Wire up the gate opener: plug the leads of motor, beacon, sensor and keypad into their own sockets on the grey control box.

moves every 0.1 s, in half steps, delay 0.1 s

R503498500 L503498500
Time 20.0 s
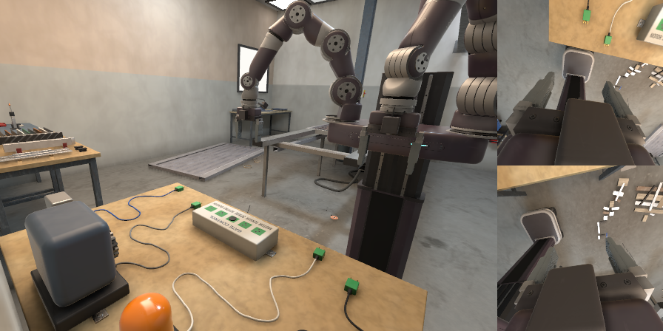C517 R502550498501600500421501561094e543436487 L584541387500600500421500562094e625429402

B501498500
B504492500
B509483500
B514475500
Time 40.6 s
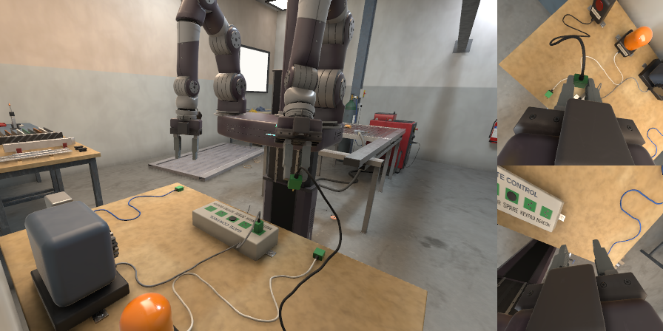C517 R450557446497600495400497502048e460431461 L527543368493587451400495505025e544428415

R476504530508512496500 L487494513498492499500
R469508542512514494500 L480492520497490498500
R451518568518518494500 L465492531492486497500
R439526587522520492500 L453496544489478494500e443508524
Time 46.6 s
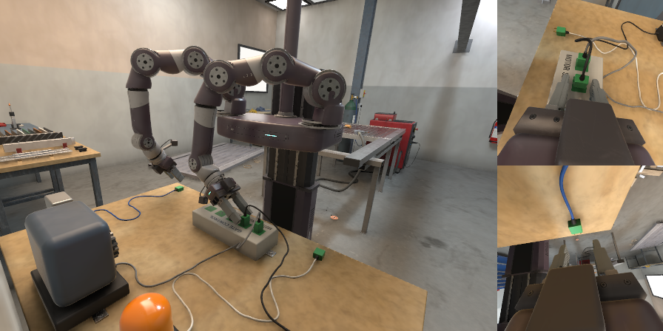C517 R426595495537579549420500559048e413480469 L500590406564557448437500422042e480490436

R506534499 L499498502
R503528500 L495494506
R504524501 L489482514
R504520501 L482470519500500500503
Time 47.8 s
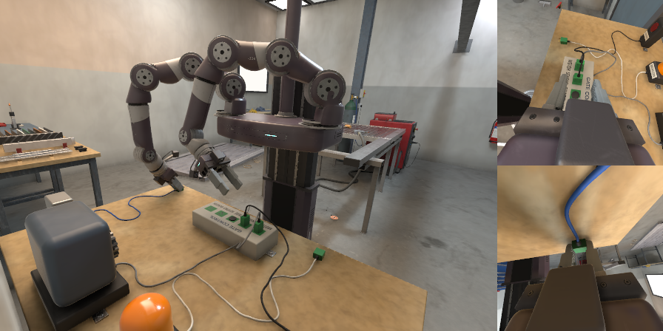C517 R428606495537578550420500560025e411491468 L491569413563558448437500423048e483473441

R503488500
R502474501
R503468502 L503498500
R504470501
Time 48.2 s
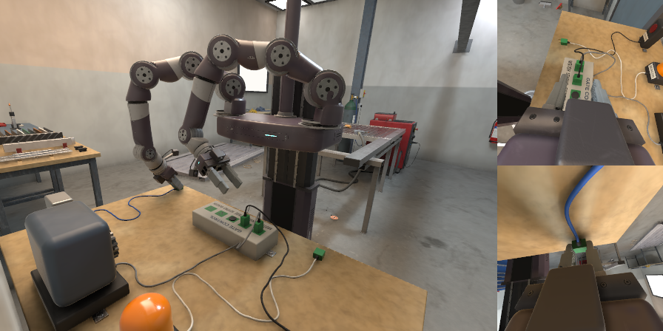C517 R427603495537579550420500559025e412488468 L491569413564557448437500423048e483473441

R503480500
R503492500
hold
hold
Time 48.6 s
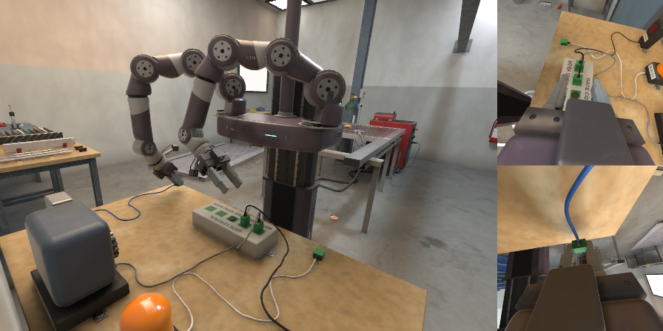C517 R427599495537579550420500559025e412484468 L491568413564557448437500423048e483473441

hold
Re492498501
Re487500497 Le502502501
R503496500499500502500
R501490498496498502500 L500496500503504502500
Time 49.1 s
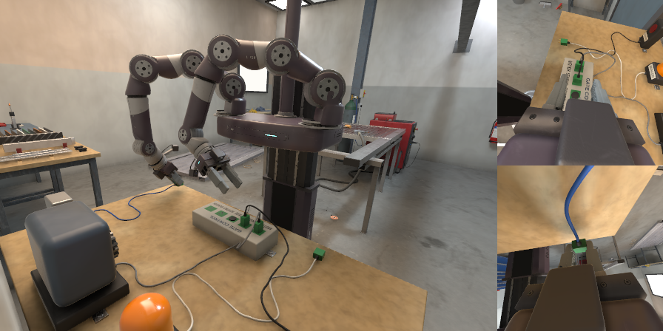C517 R428599495537579550420500560025e411484468 L491568413564557448437500423048e483473441

R500478497490494503500 L500490497508512506500
R498462493485490506500 L499482494513520510500
R499446482481488508500 L499476492517526511500
R502432466475486509500 L498472486519528512500
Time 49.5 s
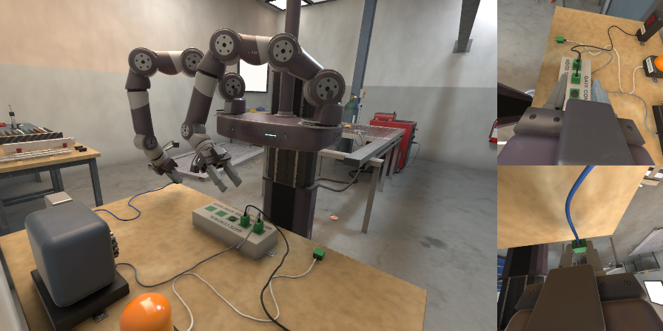C517 R427595494532583546417502556025e412477469 L491567412557563446430502428048e486467441

R505424448470482509500 L502470478519530512500
R513424431469482511500 L505470474520530513500
R524430417470482509500 L514472470520530513500
R535440410470482509500 L522474466520530513500
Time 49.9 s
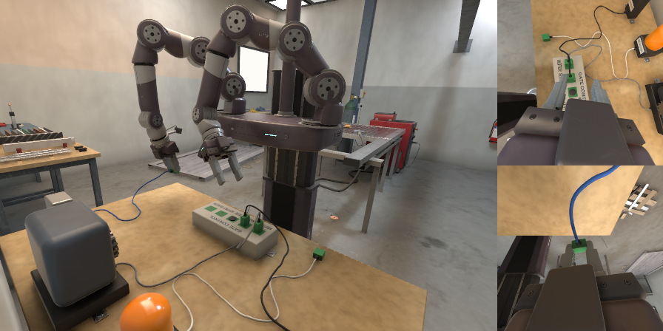C517 R427581485522592533411505546025e422456468 L490561409540573445417504444048e494453438

R545452408471482508500 L530476462520528513500
R553462407473482509500 L538478461519528515500
R555472414474478510500 L545484462517530514500
R550484427476474511500 L553490462519530512500
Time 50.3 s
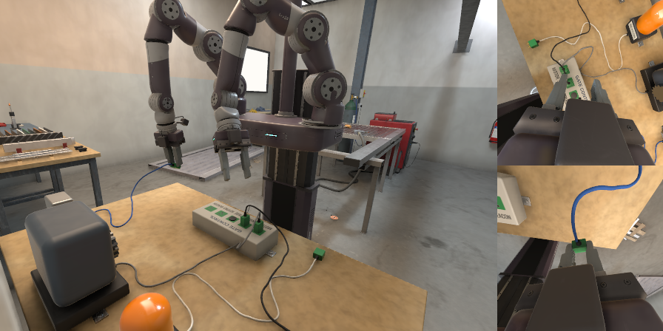C517 R436568463510599513405506530025e437442460 L496556400517586452406501467048e507440430

R545492439479472514500 L556496465519528512500
R543496445480470515500 L555500472515524510500e571484462
R545500449482468514500 L549502477514520508500
R546500447481468511500 L543504481511518509500
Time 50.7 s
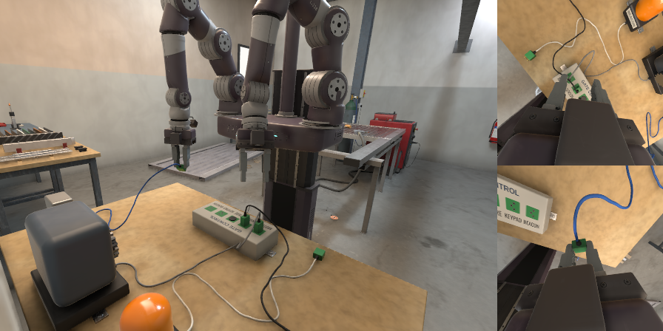C517 R446565448498600498400498509025e449438453 L508555392500593463401495487048e523434421

R551504446481468508500 L539506483509516507500
R556508445482466504500 L538510487509516505500
R556512448481466498500 L538512487510516503500
R554516454479470491500 L544516486513516503500
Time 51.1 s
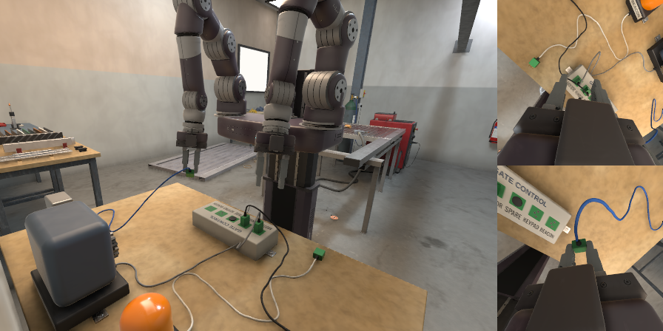C517 R456566436494599484402492485025e460440446 L516557388491595471400490500048e537435418

R552520460476472486500 L553522488515516497500
R548520464476472481500 L563528491520516488500
R545522472478472480500 L565534492526516483500
R540524478478474480500e471550488 L561538494529516482500
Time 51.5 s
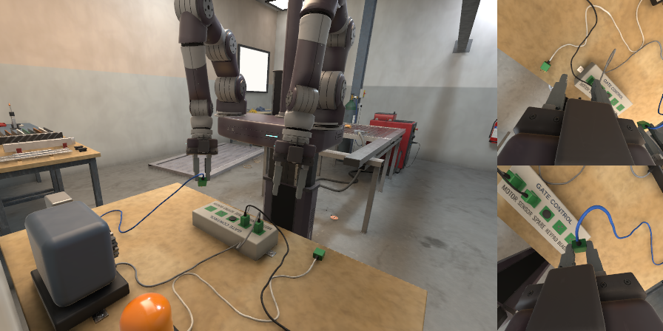C517 R468570427508595468407496465025e460446440 L528561385490598485401492511048e544439412

R538526481476474481500e483530499 L555542498531516484500e481524366
R533526488476474481500 L549544506531516486500
R529526495476474481500 L544546512531516489500
R527526498476474481500 L540550514531516489500
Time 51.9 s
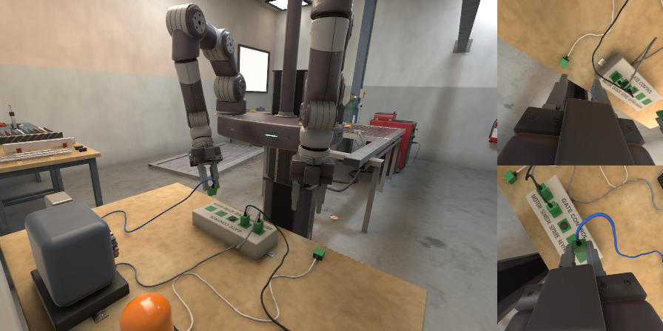C517 R476575423528586457415501447025e454457438 L540570384501600509403499523048e542444385

R523526500476474481500e439572490 L534550514528518487500
R518526504478474480500 L529546515527520485500
R511522506478476483500 L524544514528522484500
R508518506483480486500 L520544513530522485500
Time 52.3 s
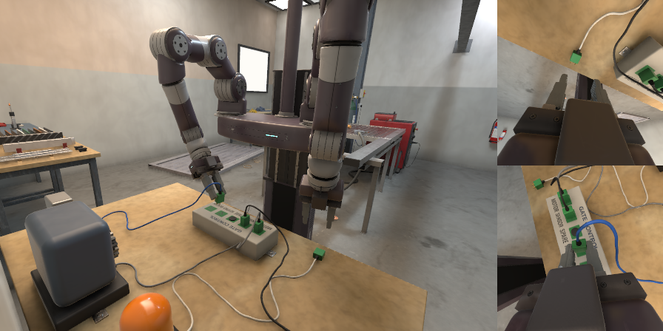C517 R482581422549572451427502431025e442472437 L549581387512594531407501536048e542457371

R505512504487486490500 L516542512527522485500
R503506502492490494500 L513538513526520487500
R502504504495494496500 L510530510520516490500
L505520507513512493500
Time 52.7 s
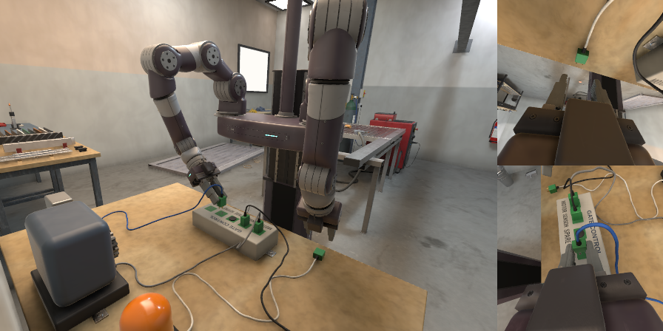C517 R483584423560562450436500423025e436481439 L553590389528583547414501551048e537473365

L502512504508508496500
hold
hold
hold
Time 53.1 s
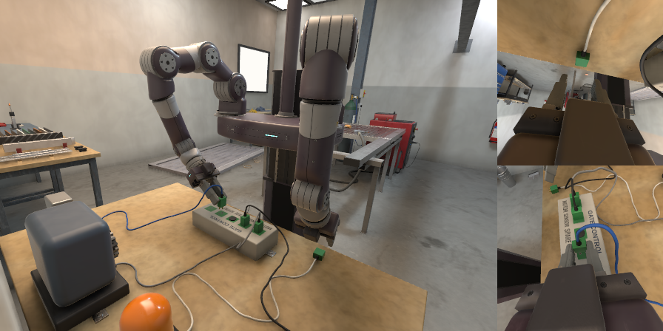C517 R483584423561561450437500423025e435482439 L553593390534579551417500556048e535479363

hold
hold
L498498503
R499498502
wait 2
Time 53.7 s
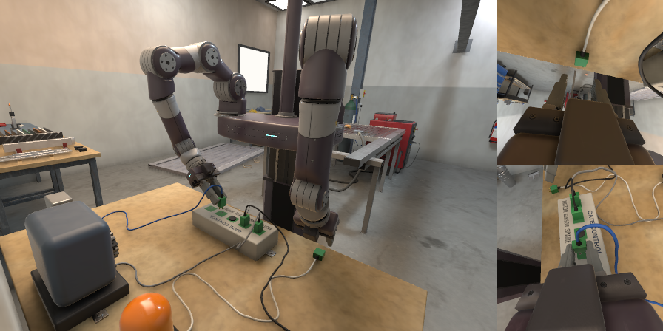C517 R483584423561562450436500423025e435481439 L553593390534579551417500556048e534479364

hold
R502506501
R500512500
R500514500
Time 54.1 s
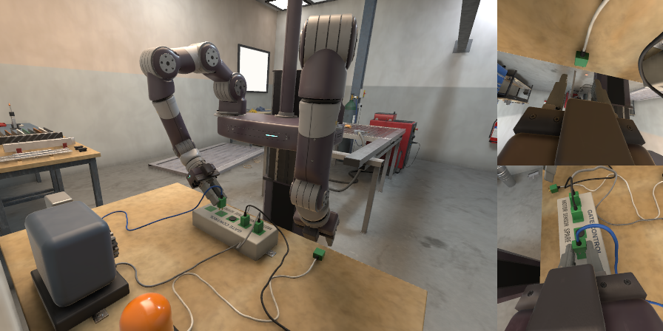C517 R483585423561561450437500423025e435482439 L553593390534579551417500556048e534479364

R500514503
R500514503
R500512500
R502508501
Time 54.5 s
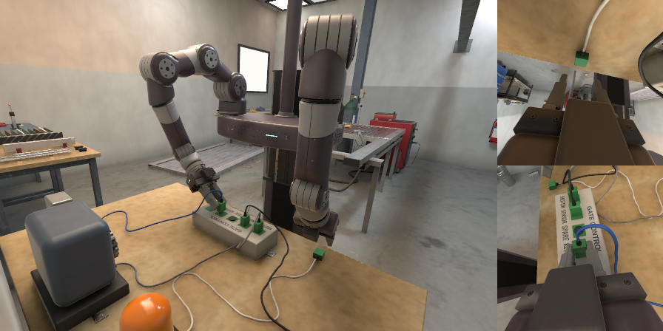C517 R483588422561561450437500423025e434486439 L553593390534579551417500556048e534479364

R500506503
hold
hold
R502512501
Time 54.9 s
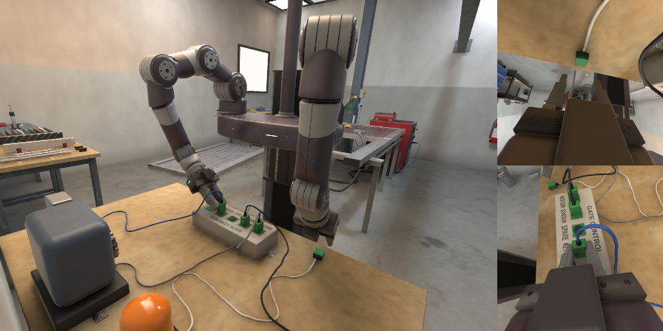C517 R483589422561561450436500423025e434487439 L553593390534579551417500556048e534479364

R502518501
R502522501
R502524501
R502522501
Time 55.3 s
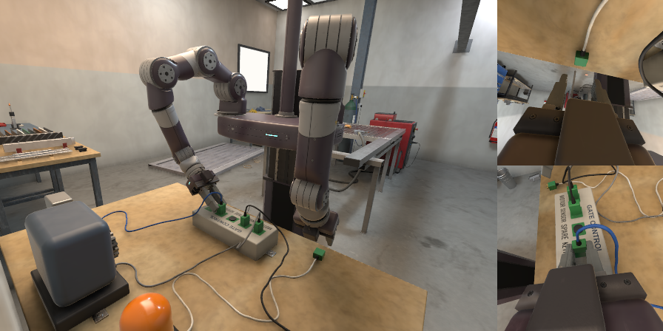C517 R483591423562559449437500423025e433489439 L553593390534579551417500556048e534479364

R502516501
R502510501
R502502501
R502500501
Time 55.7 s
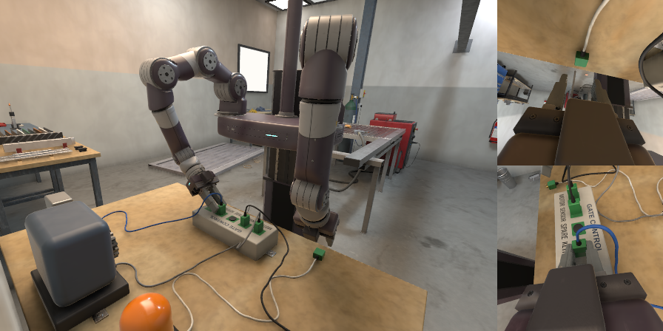C517 R483591422562560449437500423025e433489439 L553593390534579551417500556048e534479364

R502498501
hold
hold
hold
R500498503499500502517 L502504501
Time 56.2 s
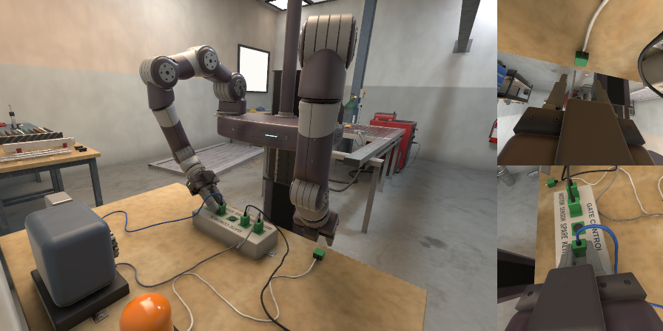C517 R483591422561561450437501423025e434488438 L553593390534579551417500556048e534479364

L503512500
L504524498
L503534500
R498496503 L502534501498498499500
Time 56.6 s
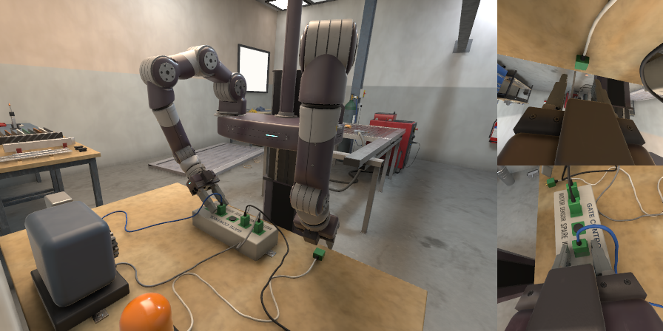C517 R483591423561562450437500423042e434488438 L553596389534579551417500556048e535482363

R494492508 L502528501
R486482514 L502522501500500500500
R480470520500500500503 L499518502
R474454523 L499512502
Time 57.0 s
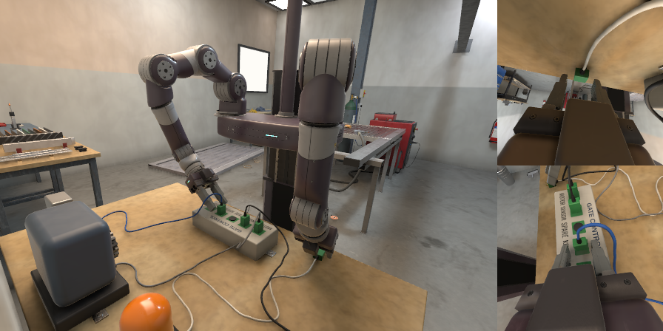C517 R481589424561562450437500423042e432486441 L554603389534579552417500555048e535489362

R474440523500500500503 L500506503500500500460
R480434520 L500502503500500500460
R485434516 L502500501497500500460
R491448511 L502500501497500500490
